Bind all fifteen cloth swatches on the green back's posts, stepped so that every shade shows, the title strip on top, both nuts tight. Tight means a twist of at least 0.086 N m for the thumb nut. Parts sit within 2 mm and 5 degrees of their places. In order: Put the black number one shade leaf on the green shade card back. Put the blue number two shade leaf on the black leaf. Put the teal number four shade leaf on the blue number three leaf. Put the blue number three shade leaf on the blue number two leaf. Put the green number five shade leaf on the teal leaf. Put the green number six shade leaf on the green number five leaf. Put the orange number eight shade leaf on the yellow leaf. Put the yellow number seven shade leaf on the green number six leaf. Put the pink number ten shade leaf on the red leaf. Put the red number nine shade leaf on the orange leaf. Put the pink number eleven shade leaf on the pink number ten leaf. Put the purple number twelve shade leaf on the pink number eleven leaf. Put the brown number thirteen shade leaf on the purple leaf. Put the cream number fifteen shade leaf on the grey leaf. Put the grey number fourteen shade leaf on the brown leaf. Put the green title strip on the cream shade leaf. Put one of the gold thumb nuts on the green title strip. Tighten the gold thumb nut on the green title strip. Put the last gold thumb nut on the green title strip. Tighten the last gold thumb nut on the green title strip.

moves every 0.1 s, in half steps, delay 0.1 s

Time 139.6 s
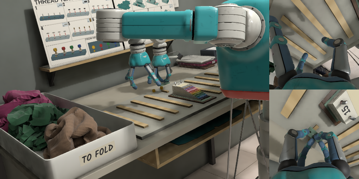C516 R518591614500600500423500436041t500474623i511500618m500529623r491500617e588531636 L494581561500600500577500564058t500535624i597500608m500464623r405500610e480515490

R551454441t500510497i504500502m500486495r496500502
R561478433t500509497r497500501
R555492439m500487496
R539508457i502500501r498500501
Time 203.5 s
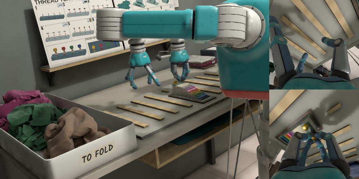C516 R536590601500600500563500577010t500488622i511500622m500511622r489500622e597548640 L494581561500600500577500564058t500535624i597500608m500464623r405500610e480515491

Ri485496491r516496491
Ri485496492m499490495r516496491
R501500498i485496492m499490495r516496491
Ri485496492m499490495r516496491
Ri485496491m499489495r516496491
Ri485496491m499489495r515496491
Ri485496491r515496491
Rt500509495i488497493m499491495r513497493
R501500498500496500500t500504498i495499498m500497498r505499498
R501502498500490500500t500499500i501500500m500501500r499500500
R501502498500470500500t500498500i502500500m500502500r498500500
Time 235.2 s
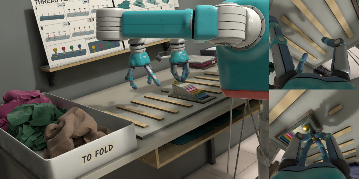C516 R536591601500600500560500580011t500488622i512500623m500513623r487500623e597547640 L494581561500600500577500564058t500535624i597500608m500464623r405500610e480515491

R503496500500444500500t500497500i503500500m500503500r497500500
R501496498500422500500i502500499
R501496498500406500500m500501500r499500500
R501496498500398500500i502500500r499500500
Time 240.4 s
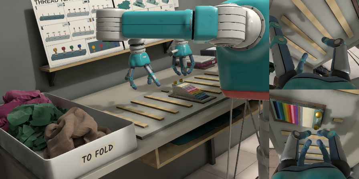C516 R543584605500600500489500599025t500480623i519500623m500519623r481500623e603539646 L494581561500600500577500564058t500535624i597500608m500464623r405500610e480515490

R595490561498438499500
R595488561498436499500
R589486558498436499500
R583488553501440498500
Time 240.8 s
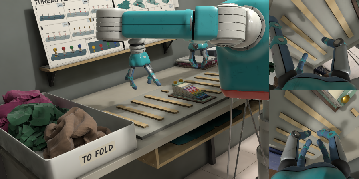C516 R565582620499600500441500581025t500480623i519500623m500519623r481500623e631535657 L494581561500600500577500564058t500535624i597500608m500464623r405500610e480515490

R563490540501452498500
R541492526500464500500
R518496513500480500500
R506498502
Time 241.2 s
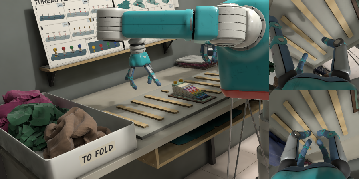C516 R576580628499600500419499559025t500480623i519500623m500519623r481500623e643531658 L494581561500600500577500564058t500535624i597500608m500464623r405500610e480515490

hold
hold
hold
hold
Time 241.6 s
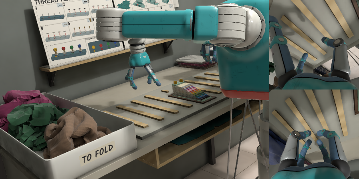C516 R577580628499600500418500557025t500480623i519500623m500519623r481500623e644531658 L494581561500600500577500564058t500535624i597500608m500464623r405500610e480515491

hold
hold
hold
hold
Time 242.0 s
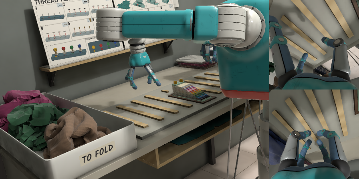C516 R577580628500600500418500557025t500480623i519500623m500519623r481500623e644531658 L494581561500600500577500564058t500535624i597500608m500464623r405500610e480515491

done
